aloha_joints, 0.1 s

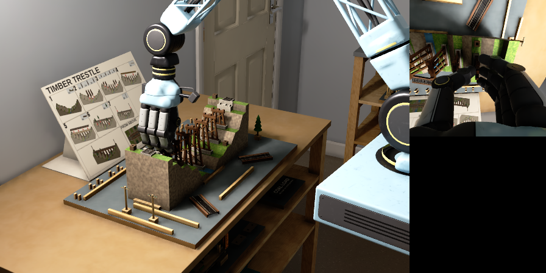R joints 4 33 16 107 -3 42 -86, 679 124 168, -4 11 -99, -14 98 12, 4, tips 0 -15 176, 30 10 177, 0 12 179, -30 9 179. Torso joints 582. Base. Camera -278 1166 834, 56 -72 -42, -79 -61 -1
[0.073, 0.574, 0.282, 1.868, -0.049, 0.736, -1.506, 0.03, 0.000, -0.015, 0.176, 0.030, 0.010, 0.177, 0.000, 0.012, 0.179, -0.030, 0.009, 0.179, 0.582, 0.000, 0.000, 0.000]

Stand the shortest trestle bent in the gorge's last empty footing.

[0.072, 0.579, 0.281, 1.870, -0.050, 0.728, -1.504, 0.00, 0.000, -0.012, 0.175, 0.030, 0.011, 0.177, 0.000, 0.006, 0.177, -0.030, 0.008, 0.178, 0.582, 0.000, 0.000, 0.000]
